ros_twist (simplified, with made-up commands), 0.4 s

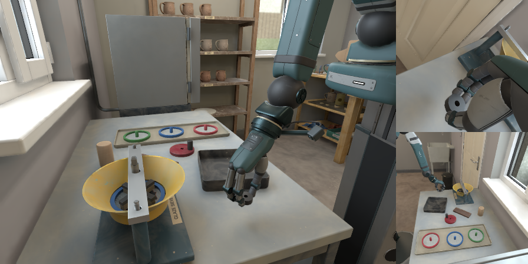R 470 299 900, 0 0 -100, 83 56 0, 22, tips 15 28 124, 24 66 126, 7 64 125. Camera 564 688 1198, 2 -93 -36, -100 -2 -1

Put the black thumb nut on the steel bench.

twist: {linear: {x: -0.024, y: -0.017, z: -0.081}, angular: {x: 0.00, y: 0.01, z: 0.00}}
gripper: {position: 0.007}
thumb: {thumb_x: 0.000, thumb_y: 0.000, thumb_z: 0.000}
index: {index_x: 0.000, index_y: 0.000, index_z: 0.000}
middle: {middle_x: 0.000, middle_y: 0.000, middle_z: 0.000}
